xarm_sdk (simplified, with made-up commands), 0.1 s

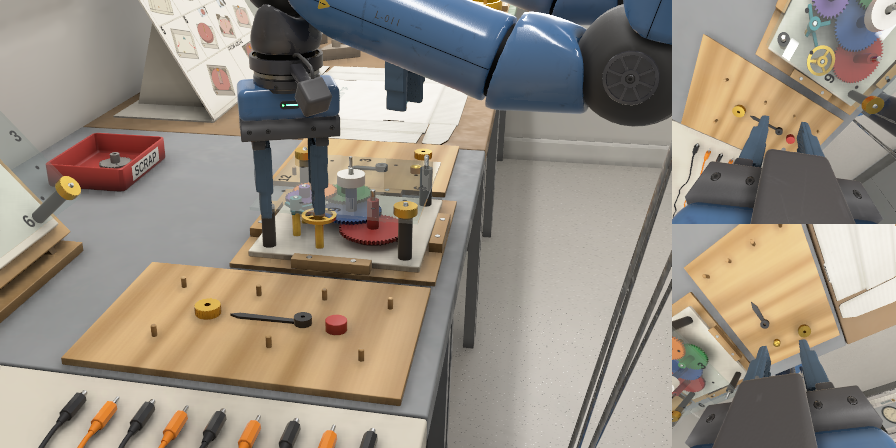R 405 -267 109, 0 1 -100, -30 -95 -1, 42. L 458 143 111, 0 0 -100, -94 -35 0, 42. Base. Camera 232 913 440, 21 -89 -40, -97 -22 -1
right.set_servo_cartesian([405.1, -267.5, 109.3, -179.6, 0.0, -17.6])
right.set_gripper_position(384)
left.set_servo_cartesian([458.0, 143.2, 111.3, 179.8, -0.1, -69.3])
left.set_gripper_position(381)
base.move(0.0, 0.0, 0.0)

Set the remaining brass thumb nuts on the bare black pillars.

right.set_servo_cartesian([385.1, -296.6, 86.0, -180.1, 0.1, -3.1])
left.set_servo_cartesian([484.6, 166.1, 111.0, 179.8, -0.1, -44.2])
base.move(0.1, 0.0, 0.0)
